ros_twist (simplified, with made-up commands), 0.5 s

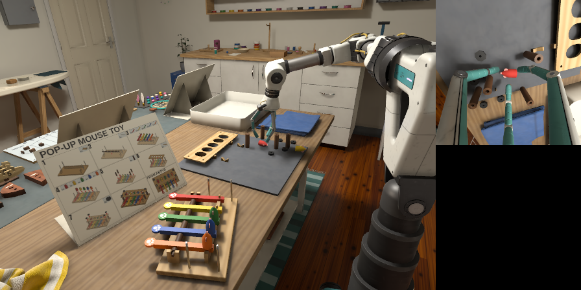R 406 -519 67, 14 -8 -99, 52 -84 14, 48, tips 0 -31 200, 26 15 200, -26 15 200. Base. Camera 313 690 612, 23 -87 -44, -97 -23 -4

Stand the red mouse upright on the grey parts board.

twist: {linear: {x: 0.000, y: -0.002, z: -0.002}, angular: {x: -0.01, y: 0.00, z: 0.01}}
gripper: {position: 0.048}
thumb: {thumb_x: 0.000, thumb_y: 0.000, thumb_z: 0.000}
index: {index_x: 0.000, index_y: 0.000, index_z: 0.000}
middle: {middle_x: 0.000, middle_y: 0.000, middle_z: 0.000}
cmd_vel: {linear: {x: 0.000, y: 0.000}, angular: {z: 0.000}}
